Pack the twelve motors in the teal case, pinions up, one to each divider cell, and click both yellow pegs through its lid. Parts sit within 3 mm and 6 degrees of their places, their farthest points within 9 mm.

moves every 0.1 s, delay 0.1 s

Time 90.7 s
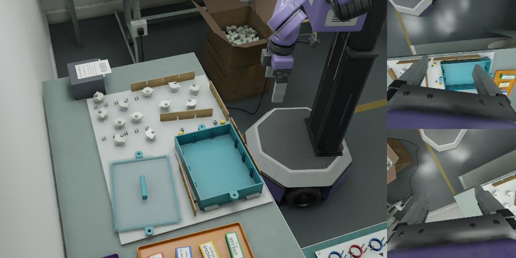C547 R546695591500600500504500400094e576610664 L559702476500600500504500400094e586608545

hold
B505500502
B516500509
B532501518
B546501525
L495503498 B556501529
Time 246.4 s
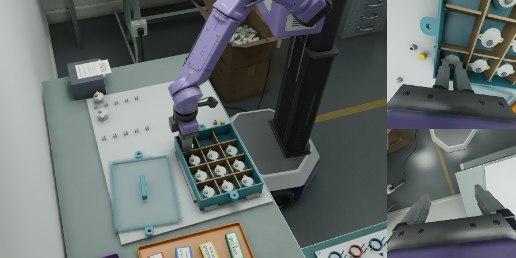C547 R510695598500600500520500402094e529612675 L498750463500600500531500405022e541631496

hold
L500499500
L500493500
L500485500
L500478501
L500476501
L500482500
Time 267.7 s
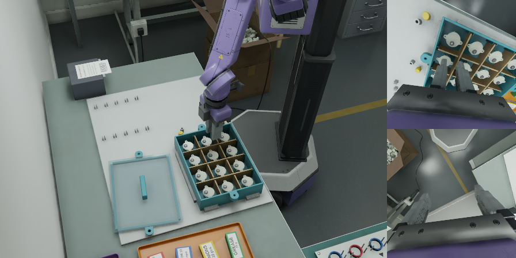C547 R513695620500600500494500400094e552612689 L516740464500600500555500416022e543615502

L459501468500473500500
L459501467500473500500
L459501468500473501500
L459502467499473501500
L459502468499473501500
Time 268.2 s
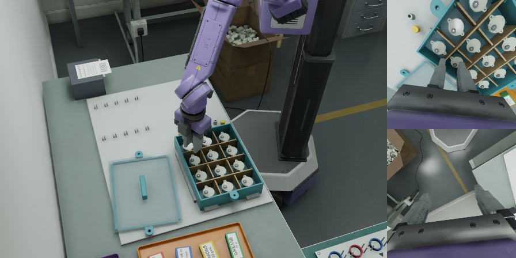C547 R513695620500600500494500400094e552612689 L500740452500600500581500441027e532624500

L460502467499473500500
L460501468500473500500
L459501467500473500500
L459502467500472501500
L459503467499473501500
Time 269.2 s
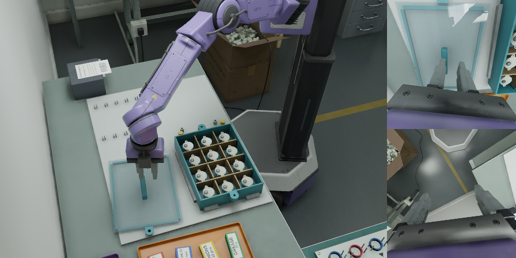C547 R513695620500600500494500400094e552612689 L471744429500600500600500508027e519658490

hold
hold
hold
hold
hold
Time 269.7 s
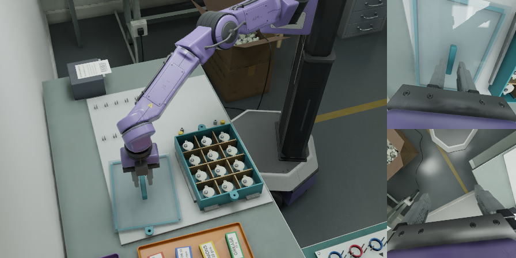C547 R513695620500600500494500400094e552612689 L469747427500600500598500519027e519663488

L499508500
L499514500
L499520500
L500521500
L499516500
L500510500
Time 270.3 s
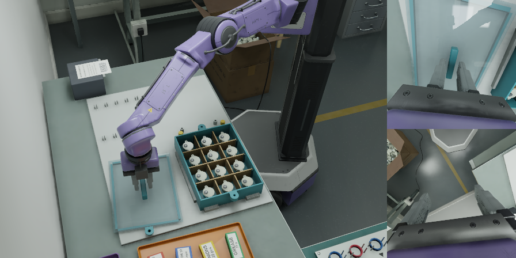C547 R513695620500600500494500400094e552612689 L469752427501600500598499519027e519669488

L500505500
hold
hold
L500500500500500501473
hold
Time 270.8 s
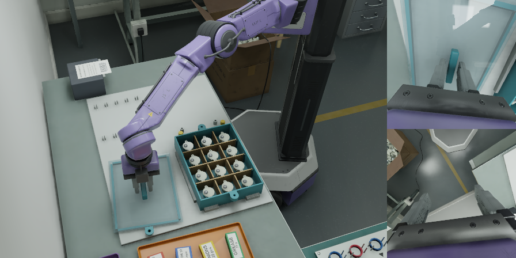C547 R513695620500600500494500400094e552612689 L469754427500600500598500519026e519670488

hold
hold
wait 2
L500490500
L500479500
L500465500
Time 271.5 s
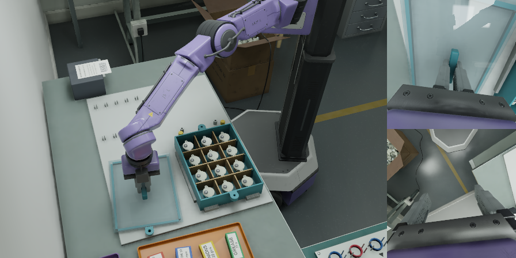C547 R513695619500600500494500400094e552612689 L469753427499600500598500519014e519668488

L502455502
L513450506499499499500
L527451512500498499500e504436519
L546463518500497499500
L560475523500496500500
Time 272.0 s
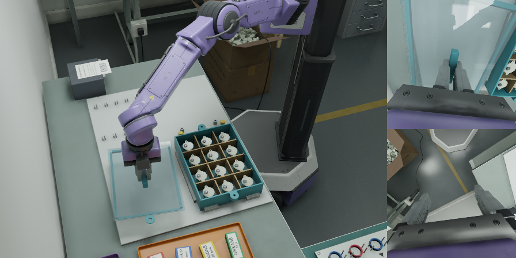C547 R513695620500600500494500400094e552612689 L472738429500600500598500519014e520648492

L570487526500495500500
L574494528500495500500
L576497529500495499500
L576500530500496499500
L573504530501496499500
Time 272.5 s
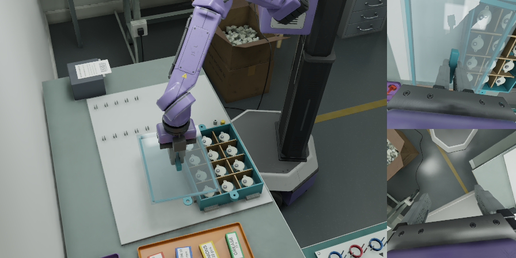C547 R513695620500600500494500400094e552612689 L498733438499600499597501525014e528627500

L569509528501496499500
L554516522501496499500
L537520515500496499500
L520517509
hold
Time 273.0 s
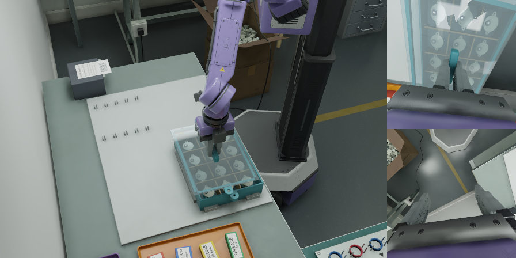C547 R514695620500600500494500400094e552612689 L519738446500600500595500530014e534621501

hold
L502500501
hold
hold
hold
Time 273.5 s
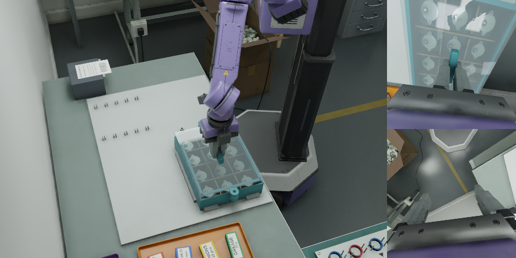C547 R513695620500600500494500400094e552612689 L521740447500600500595500531014e534621501

hold
L500501501
L500503501
L500506501
L500508500
L500508500
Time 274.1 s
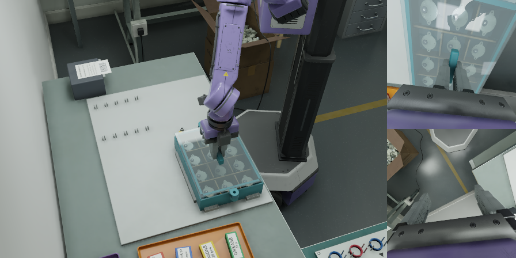C547 R513695620500600500494500400094e552612689 L521741447500600500595500531014e534622500

L500506500
L500504500
L500503500
hold
hold
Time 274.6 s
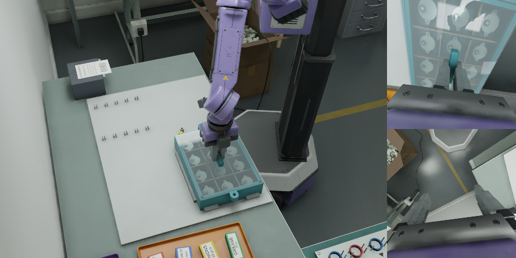C547 R513695620500600500494500400094e552612689 L521743447500600500595500531014e534623498

L500501500500500500500
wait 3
L500501500500500500511
hold
L500501500
hold
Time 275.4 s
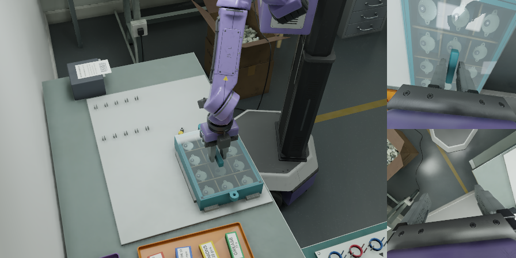C547 R513695620500600500494500400094e552612689 L521744447500600500595500531025e534623498

L500497500
L500492500
L500486500
L500480500
L502478511
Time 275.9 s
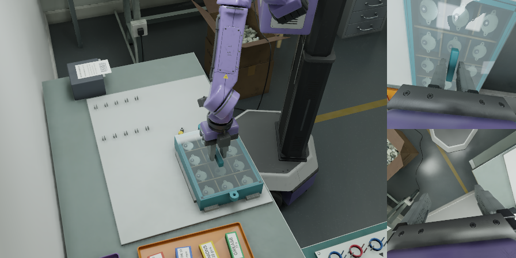C547 R513695620500600500494500400094e552612689 L521741447500600500595500531025e534622500

L504480528
L507488548
L510497563
L511505571
L512510574
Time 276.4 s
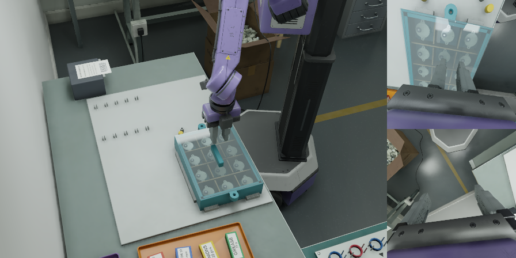C547 R513695620500600500494500400094e552612689 L523736463500600500595500531025e537614511

L512515573
L512521570
L510525559
L507527542
L504523525
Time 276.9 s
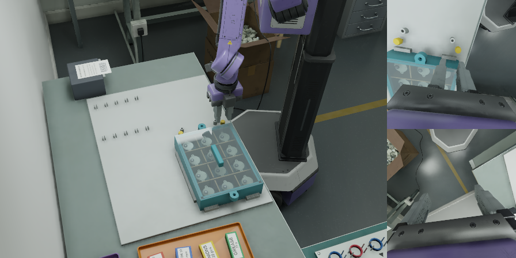C547 R513695620500600500494500400094e552612689 L527744488500600499595500531025e538611516

L502516512
hold
hold
hold
hold
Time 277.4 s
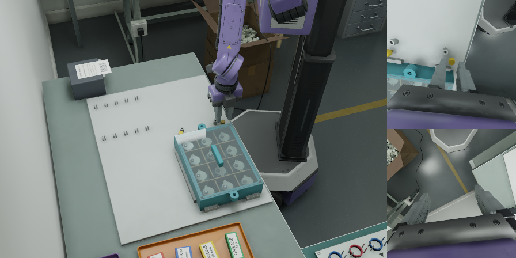C547 R513695620500600500494500400094e552612689 L528748491500600500595500531025e537613513

hold
L500505500
L500510501
L500514501
L500514500
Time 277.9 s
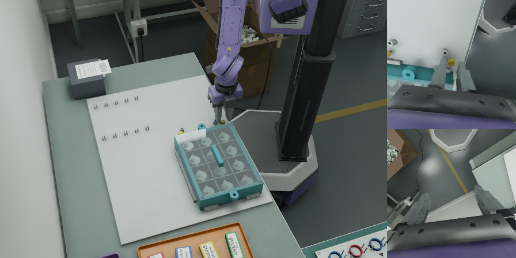C547 R513695620500600500494500400094e552612689 L528750491500600500595500531025e536614511

L500511500
L500508500
hold
hold
hold
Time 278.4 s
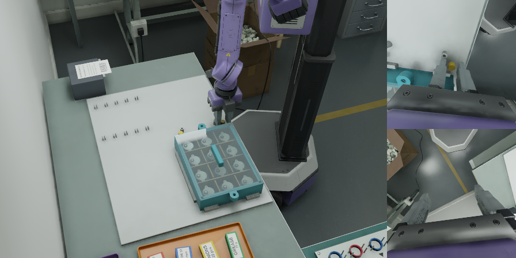C547 R513695620500600500494500400094e552612689 L528753491500600500595500531025e536616507

L500500500500500500475
hold
hold
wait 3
L500489500
L500478500
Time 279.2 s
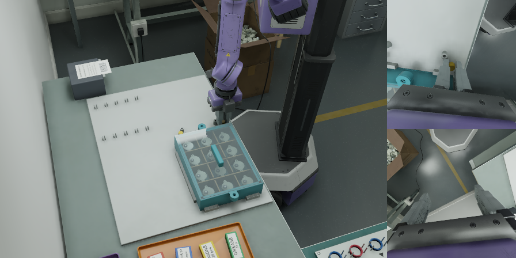C547 R513695620500600500494500400094e552612689 L528752491500600500595500531013e536616508

L497464498
L491457494
L480458486
L469466478
L462479472
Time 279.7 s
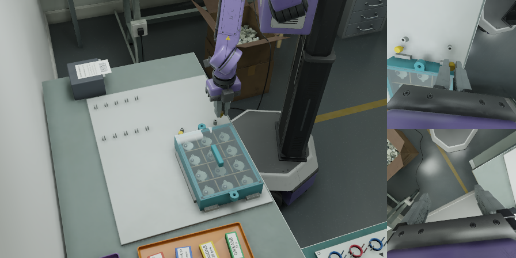C547 R514695620500600500494500400094e552612689 L523739488500600500595500531013e538609523

L460491471
L466500475
L475506482
L486507490
hold
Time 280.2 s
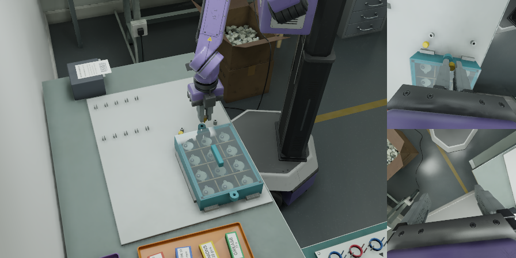C547 R513695620500600500494500400094e552612689 L511738479500600500595500531013e532614522

hold
hold
L499500500
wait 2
L500502500
L500503500
L500505500
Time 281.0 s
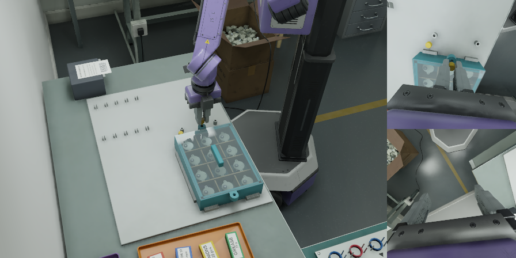C547 R513695620500600500494500400094e552612689 L510739479500600500595500531014e531614521

L500507500
L500508500
L500510500
L500510500
L500511500
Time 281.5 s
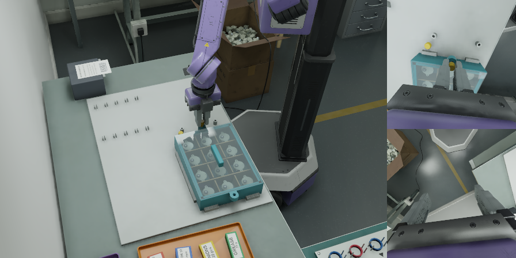C547 R513695620500600500494500400094e552612689 L510741479500600500595500531014e530616519

L500511500
L500512500
L500511500
L500509500
Le495504499
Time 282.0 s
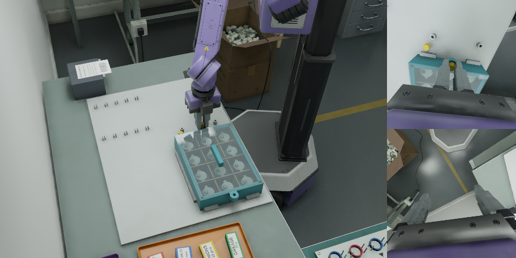C547 R514695620500600500494500400094e552612689 L510744479500600500595500531014e529617518

hold
hold
hold
hold
L500503500
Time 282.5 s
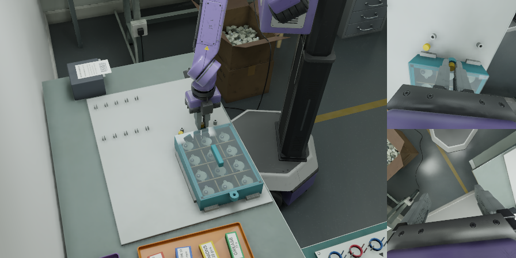C547 R514695620500600500494500400094e551612689 L510744479500600500595501531014e528617518

L500500500500500500512
hold
L500499500
hold
L501496500
L501490500
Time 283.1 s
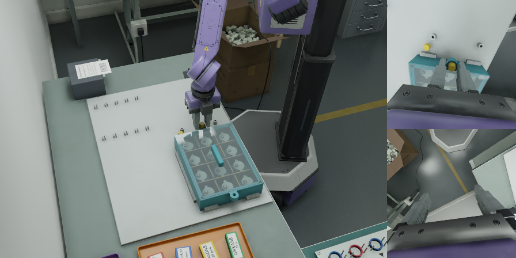C547 R513695620500600500494500400094e552612689 L510744479500600500595501531026e529617519

L498483499
L486480499
L471482499
L459492499
L455504499
